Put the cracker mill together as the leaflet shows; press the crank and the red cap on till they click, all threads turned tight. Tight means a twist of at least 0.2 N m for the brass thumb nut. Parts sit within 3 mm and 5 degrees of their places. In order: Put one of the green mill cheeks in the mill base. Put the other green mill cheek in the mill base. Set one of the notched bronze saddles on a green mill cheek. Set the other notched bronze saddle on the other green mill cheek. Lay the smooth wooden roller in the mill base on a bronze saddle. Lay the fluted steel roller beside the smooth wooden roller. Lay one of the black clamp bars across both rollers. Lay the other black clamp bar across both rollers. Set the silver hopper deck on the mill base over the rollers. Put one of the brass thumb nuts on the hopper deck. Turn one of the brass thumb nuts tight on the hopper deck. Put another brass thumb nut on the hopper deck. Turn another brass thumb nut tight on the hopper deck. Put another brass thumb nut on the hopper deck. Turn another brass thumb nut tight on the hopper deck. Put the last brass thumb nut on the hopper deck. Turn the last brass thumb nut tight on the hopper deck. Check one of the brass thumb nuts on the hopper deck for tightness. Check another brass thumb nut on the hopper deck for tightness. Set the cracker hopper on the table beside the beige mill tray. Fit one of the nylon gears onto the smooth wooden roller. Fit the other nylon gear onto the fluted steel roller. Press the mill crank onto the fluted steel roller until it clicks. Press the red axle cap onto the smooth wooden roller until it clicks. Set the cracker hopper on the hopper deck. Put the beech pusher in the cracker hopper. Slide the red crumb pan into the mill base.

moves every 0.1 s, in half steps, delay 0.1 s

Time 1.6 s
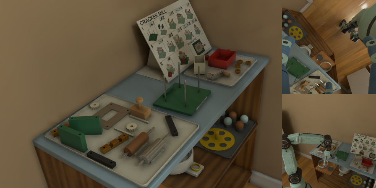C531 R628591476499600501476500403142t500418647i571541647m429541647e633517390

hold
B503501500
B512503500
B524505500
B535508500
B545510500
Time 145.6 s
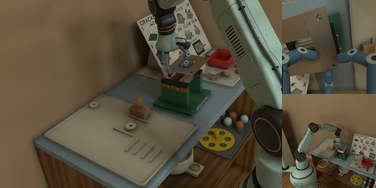C531 R518635517510599503403511480040t500468635i522513632m478513632e541539442

R491506503502500500500
R491506503
R494506501
R494506501500498500500
R493506503
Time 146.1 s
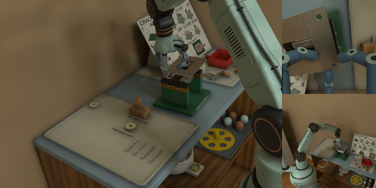C531 R516637518510599504403510480039t500468635i522513632m478513632e540539443

R491504503t500524481m518483486
R491504503502500500500
R492504501
R494506501
R493506503500500502500i483485488
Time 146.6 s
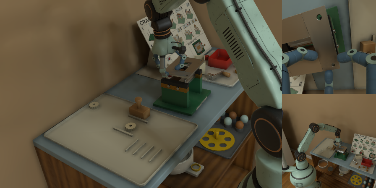C531 R514639519509599504403510479040t500468634i522513632m478513633e539541444

R491506503
R494506501
R496506499
R498508500
R500510500
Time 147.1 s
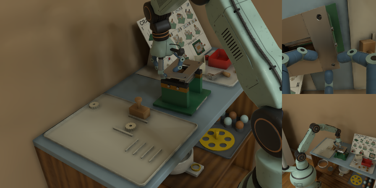C531 R512641519508600504403509479040t500468634i522513632m478513633e538542445

R500508500
R500508500
R500508500t500524481i484485489m517483486
R500508500
R500508500
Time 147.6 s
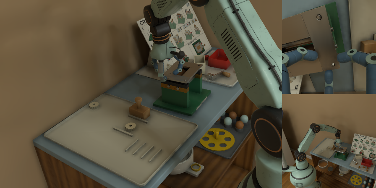C531 R512644519508600504403509479040t500468634i522513633m478513633e537543446

R500510500
R500510500
R500508500
R502510498
R500498500
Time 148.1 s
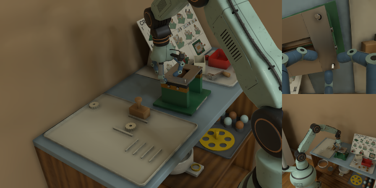C531 R512646519507600504402508479040t500467634i522512632m477512632e537543446

Rt500525480i485485490m517484488
hold
hold
hold
hold
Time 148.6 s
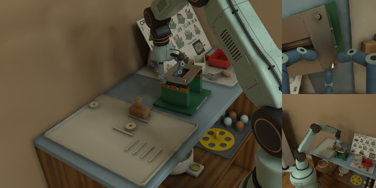C531 R512646519508600504403508479040t500467634i522512633m478512633e537543446

hold
R502498500500500500500
R502494500500500502500
R502492500499500504500t500524481m516482487
R500490500497500506500
hold
R498500502
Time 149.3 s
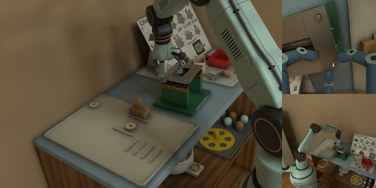C531 R512644519504600502402504479039t500467634i522513633m478512633e539543446

R498502500
R500500498
hold
R502500500
R502500500
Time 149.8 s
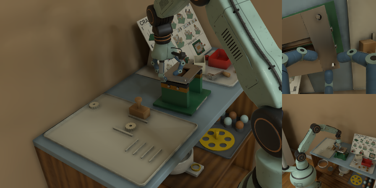C531 R512644519504600502402504479039t500467634i522513633m478512633e538543446

R502500500
Ri486484489m515482487
R500500502
hold
R498498500
R498500500
R500504500
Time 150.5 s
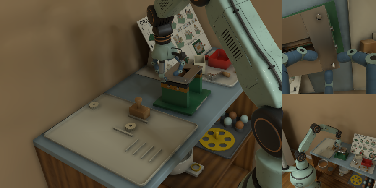C531 R512645519504600502402504479039t500467634i522513633m478512633e538543447

R502508498
R502508498
R500508498
R500510500i487484490m515482488
R500500500
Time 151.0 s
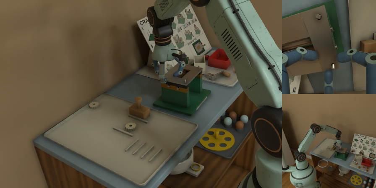C531 R512646519504600503402504479040t500467634i522512633m478512632e538543447

hold
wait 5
Rt500522484i489487492m513485490
Rt500510495i495494498m506494497
Rt500499501i501500500m499500500
Rt500497504i502501500m498501500
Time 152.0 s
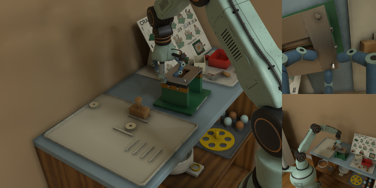C531 R512646519504600502402504479040t500467634i522512633m478512633e538543447

Rt500498503i503502500m497502500
hold
hold
R500500500t500499500
Rt500498500
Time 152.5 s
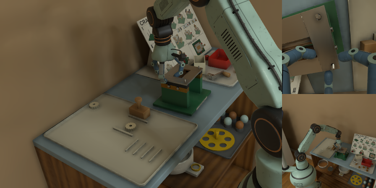C531 R512646519504600503402505479046t500464637i525514633m475513633e538544447

Rt500499499
Rt500501500
Rt500502499i504503501m496503501
Rt500504497
hold
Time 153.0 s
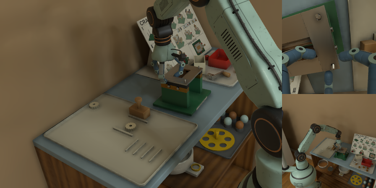C531 R512646519504600503402505479049t500465635i528516634m472515633e538544447

hold
hold
R500492500t500501499
R500480500
R498466500t500501500
R498458498
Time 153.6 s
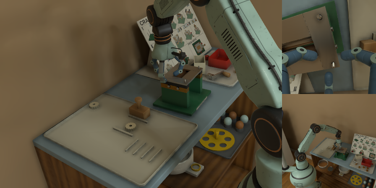C531 R512644519504600503402505479050t500467633i529516634m471516634e538543446

R500462498t500500501
R500474500
R500486502
hold
hold
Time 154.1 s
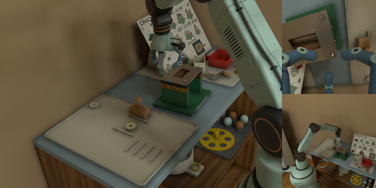C531 R512635519504600503402505479050t500467634i529516634m471516634e540540444

hold
B500499500
B499497500
R500500500 B497494500
B495491500
B494487500
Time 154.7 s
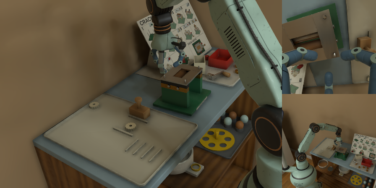C531 R514635521504600503402505479050t500467634i529516634m471516634e541540446

B493484500
B492481500
B490479500
B489476500
B488474500
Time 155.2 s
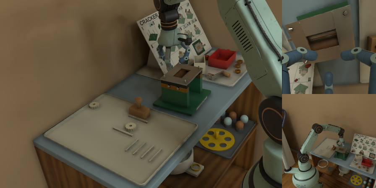C531 R521635530504600503402505479050t500467634i529516634m471516634e549540455

B487472500
B485469500
B484467500
B484466500
B484465500
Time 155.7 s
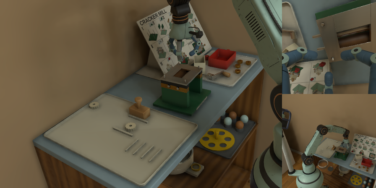C531 R533635545504600502402505479050t500467634i529516634m471516634e561540470

B483463500
B483462500
B483462500
B482461500
B482461501
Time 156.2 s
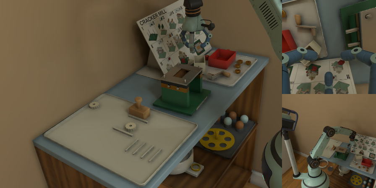C531 R547635563504600503402505479050t500467634i529516634m471516634e575540488

B482462501
B482461500
B483462500
B483463500
B484466500
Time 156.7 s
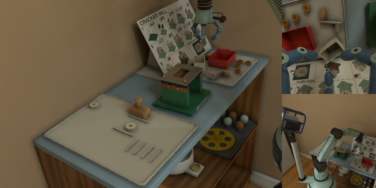C531 R562636582504600502402505479050t500467634i529516634m471516634e589540506

B485467500
B486468500
B486470500
B487473500
B488475500
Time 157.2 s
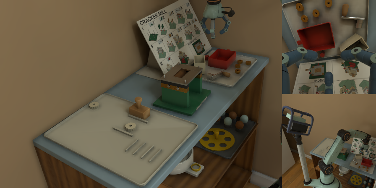C531 R573635596504600502402505479050t500467634i529516634m471516634e601540521

B490478500
B491480500
B492483500
B493486500
B495489500
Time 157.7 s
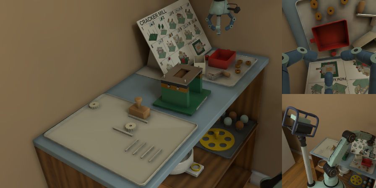C531 R581635605504600502402505479050t500467634i529516634m471516634e608540530

B497492500
B498495500
hold
hold
hold
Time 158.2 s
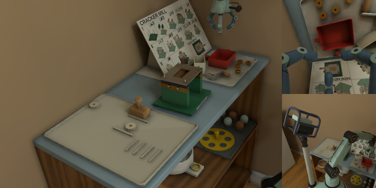C531 R582635607504600503402505479050t500467634i529516634m471516634e610540532

hold
hold
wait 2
Rt500499501m500501501
Rt500491507i507504507m493504507
Rt500480511i521513513m479512513
